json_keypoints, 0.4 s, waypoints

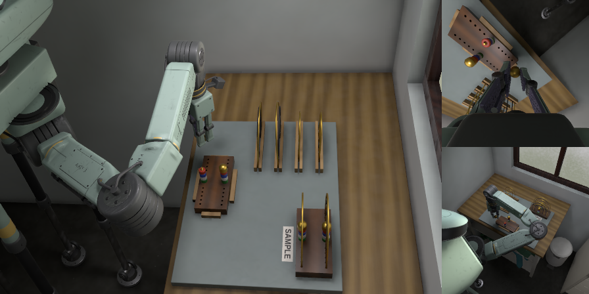R 496 224 130, 0 1 -100, -90 44 0, 18. Base. Camera 1046 -574 1126, -36 57 -74, 90 43 -10
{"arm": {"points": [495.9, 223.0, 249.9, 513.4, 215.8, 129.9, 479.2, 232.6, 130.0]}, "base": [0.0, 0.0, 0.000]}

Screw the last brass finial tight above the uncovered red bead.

{"arm": {"points": [523.4, 156.9, 246.0, 538.5, 156.0, 126.0, 508.0, 158.9, 126.1]}}
